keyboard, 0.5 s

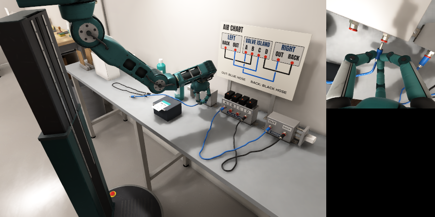R 169 655 1035, 10 99 7, 53 0 -85, 6, tips 0 -19 153, 6 3 149, -7 4 148. Base. Camera 1575, -4 55 83, 100 7 0

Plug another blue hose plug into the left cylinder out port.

> z4 thumb 0 -4 3 index 4 2 4 middle -4 2 4
